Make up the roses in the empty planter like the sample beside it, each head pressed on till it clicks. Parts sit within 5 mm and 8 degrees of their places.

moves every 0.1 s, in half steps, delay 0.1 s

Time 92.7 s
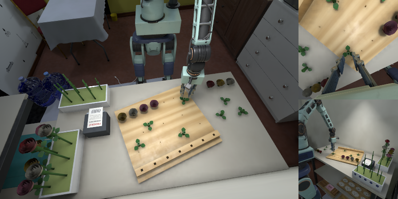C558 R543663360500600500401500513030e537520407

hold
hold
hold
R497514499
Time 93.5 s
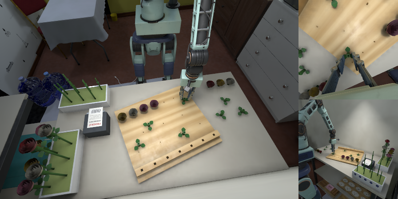C558 R543668360500600500401500513030e537523404

R500514500
hold
hold
R500500500
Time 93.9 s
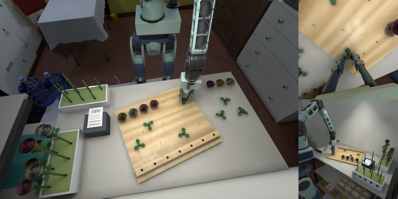C558 R543672360500600500401500513030e538526402

hold
R500500500500500500481
hold
hold
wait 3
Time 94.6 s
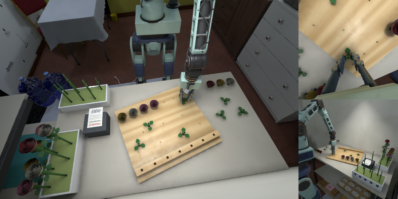C558 R543672360500600500401500513025e538526402

hold
hold
R498496501
R498474501
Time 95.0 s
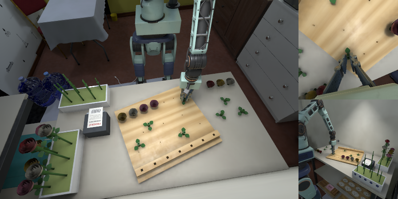C558 R543672360500600500401500513013e538526402

R492450503
R471432514500502500500
R448426522
R427436527500504500500
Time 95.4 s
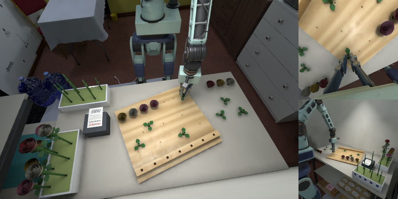C558 R538660362500600499401500514013e535518407

R412448532503508501500
R404460534503510501500
R401468533500510500500
R399474532500510500500
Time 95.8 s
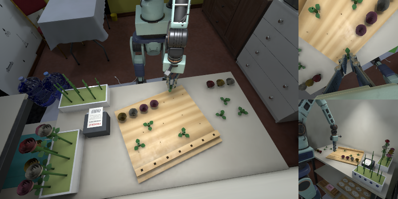C558 R516649369501600499402501521012e519504415

R396476529501512502500
R397478526503512501500
R395478527503512501500
R394478523501512502500
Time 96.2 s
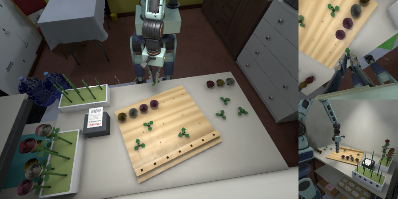C558 R497644375501600499404501528012e510500418

R394478519501512502500e460490511
R396480516501512502500e462494506
R395480514501512502500e460496505
R392478511500512500500e459498503
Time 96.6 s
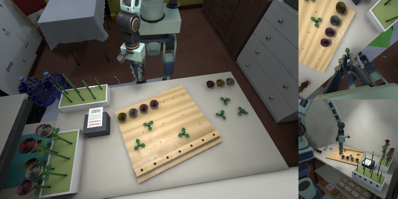C558 R474639379500600499407501537012e500497421

R394478510500512500500e460502501
R393480508501512502500
R392480507501512502500
R393478502501512502500
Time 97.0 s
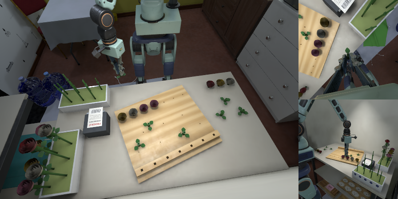C558 R448634381501600499411501546012e488497421

R392478500501514502500
R394480498501512502500
R392480494500512500500
R394480493500512500500
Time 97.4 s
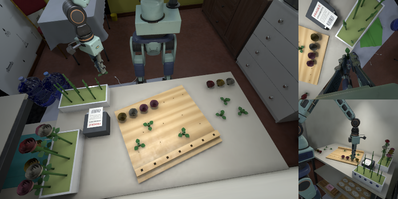C558 R427630380500600499415501553012e480500418

R393478489501512502500
R396480486499512503500
R398480484498512501500
R395480482500512500500
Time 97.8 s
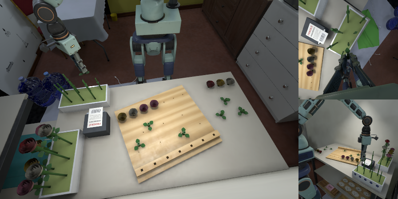C558 R404625378500600499421501561012e469507414

R392484479501512502500
R395488476499510503500
R399492475498506501500
R403502476498504501500
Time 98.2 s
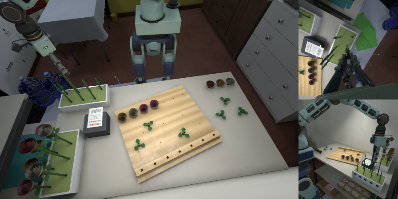C558 R378621372501600500426501567012e451523410

R414516476499502503500
R447528482
R480536490
R495524497
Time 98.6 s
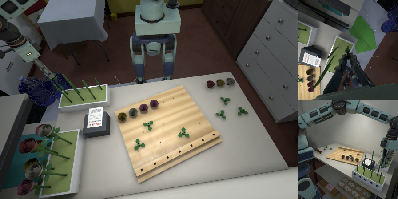C558 R366626369501600500426501568012e441535409

hold
R499498498
hold
R501502497
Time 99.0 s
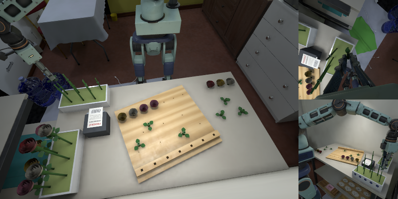C558 R366628369500600499426501568012e440537409

R499512498
R499522498
R500524500
R500520500
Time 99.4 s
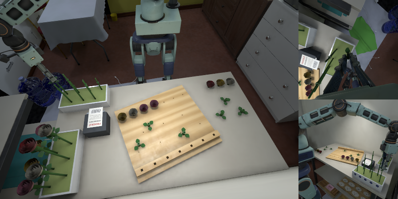C558 R366632368500600499426500568012e440538408

R500516500
R502514499
R502508499
hold
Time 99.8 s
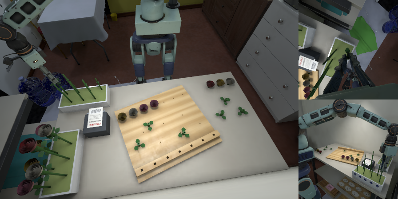C558 R366634368500600499426500568012e440539408

R500500500
hold
hold
hold
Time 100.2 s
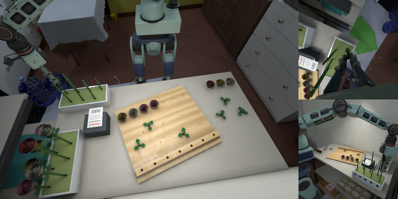C558 R366634368500600499426500568012e440539408

R500514500
R500528500
R498534501e497520491
R498528501
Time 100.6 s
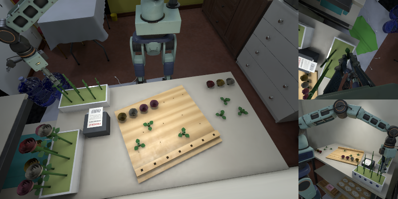C558 R365639368500600499426501568012e439542407

R500522500
R500514500
hold
hold
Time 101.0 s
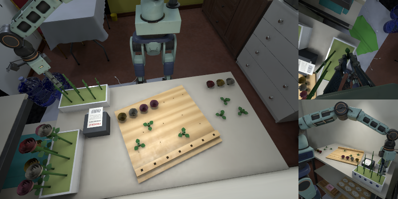C558 R365643368500600499426500568012e439543406

hold
hold
R500500500500500500512
hold
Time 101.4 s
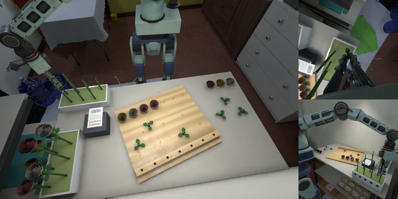C558 R365642368500600499426500568012e439543406

hold
hold
R500496500
R500474500
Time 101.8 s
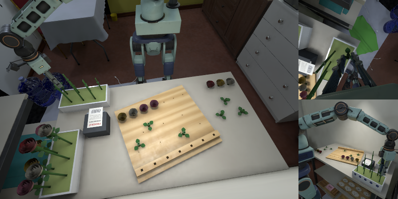C558 R366642368500600499426500568024e439543406

R500448500500500500538
R500418500
R503400501
R504388501
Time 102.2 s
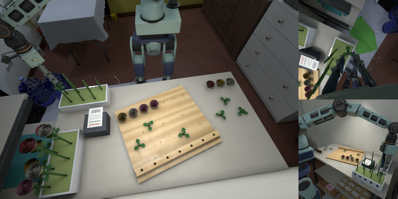C558 R365629368500600499426500568036e440538408

R508390499
R513392496502502499500
R520394496
R534400493500502500500
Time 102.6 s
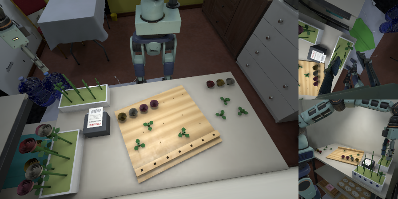C558 R369602368500600499427500568063e445527411

R549410490499502498500
R575444483
R592482480502502499500e578444493
R600520477e583452491
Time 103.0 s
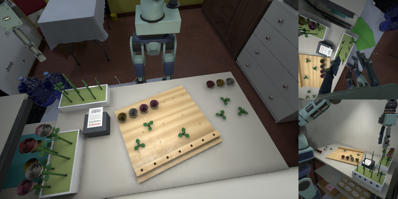C558 R384589365500600499428501569062e457515412

R596542478
R593554481500502500500
R591554482
R593556481
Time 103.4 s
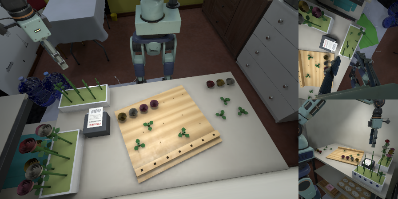C558 R402599361500600499429500570062e469509412

R592556480
R592556480501502497500
R594558479
R592558480500502500500
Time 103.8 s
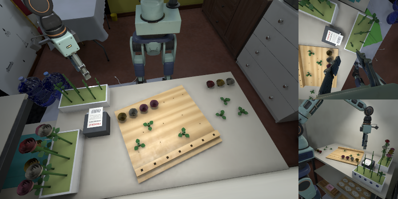C558 R423611357500600500429500571062e480506411

R590556480
R591554482
R593556481499502498500
R592556480
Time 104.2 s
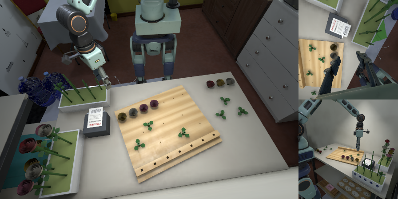C558 R445625352500600500430500572062e491506408

R592558480e545518478
R590558480500502500500e545520478
R592558480e541522478
R589560483e539524477
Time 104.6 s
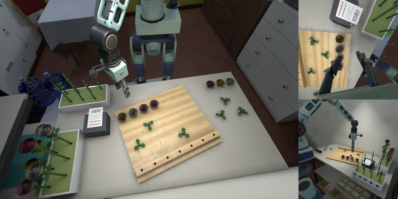C558 R463637348500600500431500573062e498509405

R585564482e538530475
R577570485e533536472
R561570488e524538471
R535560492e513534475
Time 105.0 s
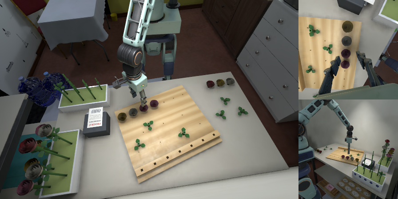C558 R480651345500600500432499573062e506516399

R514548497e502526480
R502526499e494514489
R500508500e495502497
Re498498501
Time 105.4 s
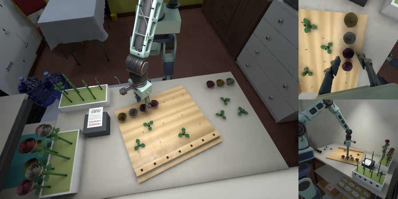C558 R483659344500600500432500573062e508522394

hold
R498504501
R498526501
R500548500
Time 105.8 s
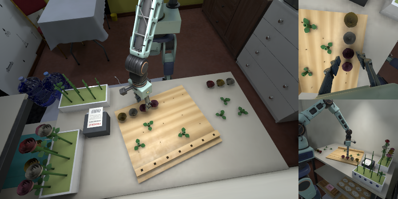C558 R483660344500600500431500573062e508522394

R500550500
R500536500
R501524502
R500514500
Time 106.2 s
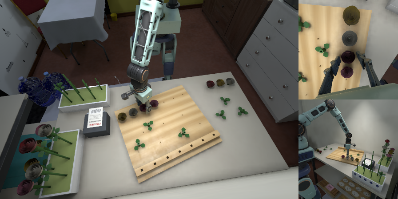C558 R483670344500600500431500573062e506529390

hold
hold
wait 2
R500500500500500500480
hold
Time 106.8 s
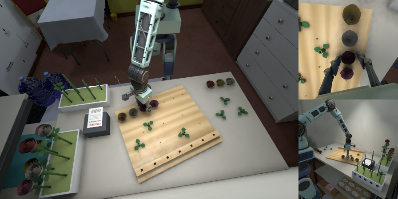C558 R483671344500600500431500573062e506530389

hold
hold
R500496500
R499476503
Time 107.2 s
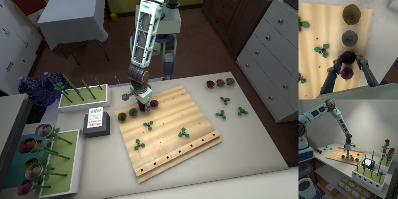C558 R483671344500600500431500573047e506530389

R492452507
R473432522
R453424537
R439424546
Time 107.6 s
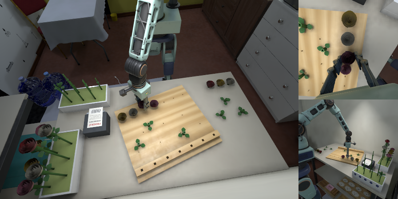C558 R480660348500600499431500573047e504519396

R430430549
R427434548
R425438546e475460540
R418440544
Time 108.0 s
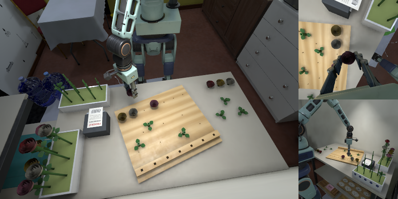C558 R464644358500600499431501573047e497507406

R417444543503498501500
R414446539
R413448536
R410448532
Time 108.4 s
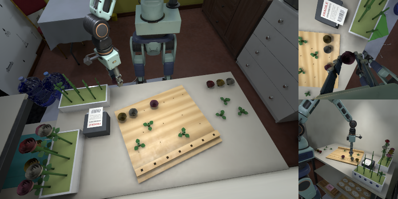C558 R449633366500600500431500572047e491503412

R406452527
R405456524
R401458520
R400460517
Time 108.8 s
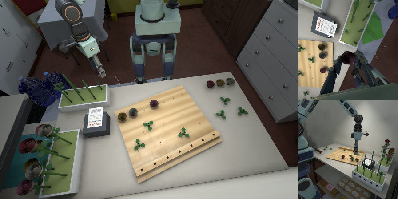C558 R428622372500600500431500572047e483501417

R400464510
R396466505
R397472501
R395476495
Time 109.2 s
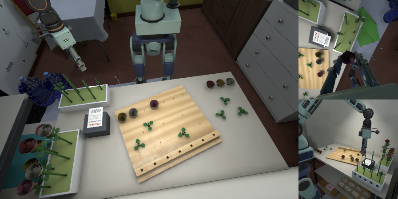C558 R403613375500600500431500572047e468507415

R396482491498498501500
R396488484
R394496481
R404512477
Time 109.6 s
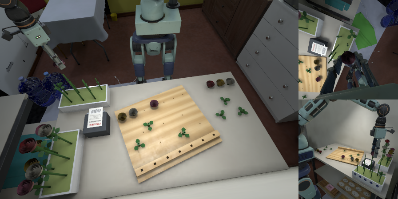C558 R380609372501600500430501571047e452520412

R419528479
R451538485
R482540491
R499524496
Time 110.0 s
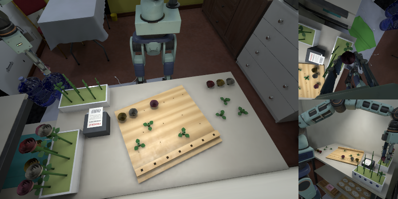C558 R366615369501600500430501571047e441532411

hold
R500500500
hold
R500506500
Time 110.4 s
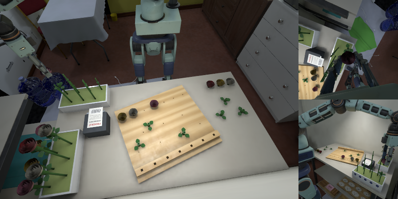C558 R366618368500600499430501571047e441533410

R500532500
R498560501e497524486
R498560501
R500544500
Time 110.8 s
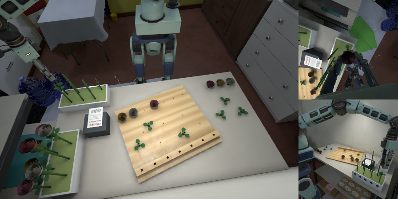C558 R365628368500600499430501571047e441537408

R500528500
R500520500
R500516500
R500514500
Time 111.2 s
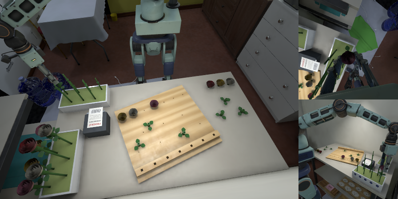C558 R365633368500600499430500571047e440539407

hold
R502510499
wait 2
R503488501
R503464501
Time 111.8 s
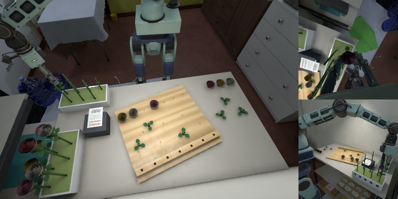C558 R365633368499600499430500571047e440539407

R500442500
R500436500
R500450500
R500466500
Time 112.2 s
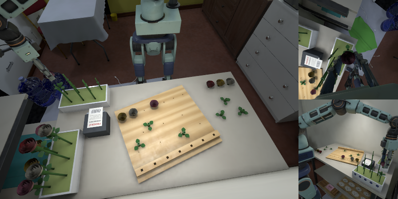C558 R366623368500600499430500571047e441535409

R500484500
hold
R500500500
hold
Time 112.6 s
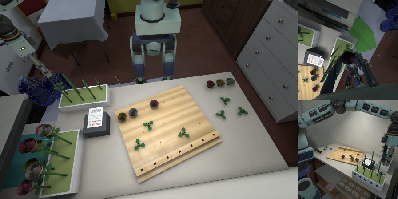C558 R366618368500600499430500571047e442533410

R500506500
R500534500
R500562500
R500560500
R499542498
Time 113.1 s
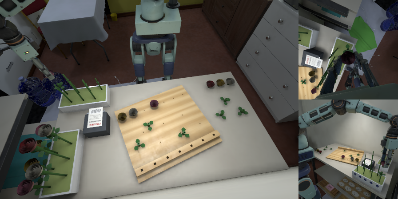C558 R366627368500600500430500571047e441537408

R500528500
R500522500
R500516500
R500512500
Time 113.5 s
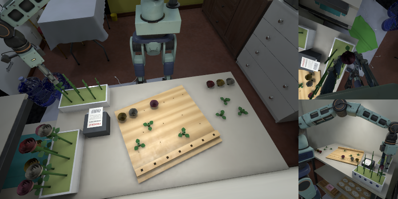C558 R366633368500600499430500571047e440539408

R500508500
hold
hold
R501506502
R501510502
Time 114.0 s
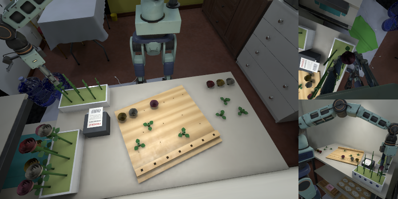C558 R366634368500600499430500571047e440539408

R502516499
R502522499
R501520502
hold
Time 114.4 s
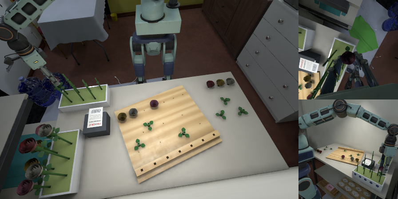C558 R366635368500600499430500571047e440540407

hold
hold
R502504499
R502500499500500500513
hold
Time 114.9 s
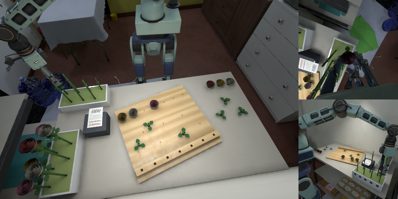C558 R366635368500600499430500571047e440540407

R500500500
hold
R498494501
R500474500
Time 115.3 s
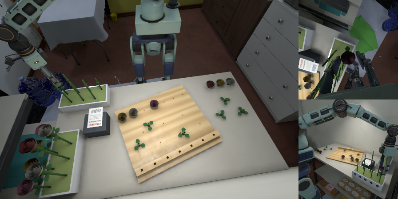C558 R366635368499600499430500571060e440539408

R499450498500500500470
R505424490
R512412479
R530422456500498500500
